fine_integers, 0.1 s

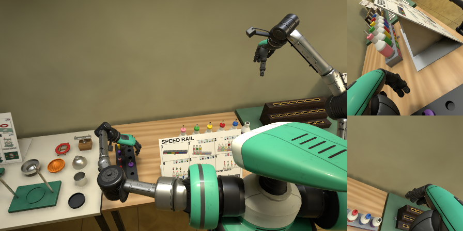R 496 -57 606, 0 0 -100, 100 -9 0, 96, tips 15 -12 123, 21 106 124, 4 106 125, -13 107 122, -28 104 102. L 422 524 124, 0 0 -100, -29 96 0, 44, tips 15 -17 125, 23 -76 126, 7 -77 126, -10 -41 66, -21 -39 60. Base. Camera -322 283 1049, 75 1 -66, 1 -100 0
49611,-5717,60597,-23151,-21211,64,9600,1495,-1203,12307,2111,10564,12424,395,10633,12533,-1254,10668,12163,-2815,10436,10223,42183,52369,12436,-4624,31044,-41,4430,1453,-1701,12466,2340,-7596,12566,666,-7666,12567,-967,-4055,6619,-2138,-3871,5986,0,0,0

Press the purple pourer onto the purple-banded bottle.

49634,-5756,60585,-23154,-21211,70,9600,1492,-1200,12307,2113,10562,12425,393,10631,12533,-1256,10666,12164,-2815,10434,10224,41194,53219,9815,-4157,31127,-4,4457,1462,-1717,12466,2336,-7591,12568,662,-7633,12559,-967,-4054,6575,-2119,-3865,5991,4,-11,2
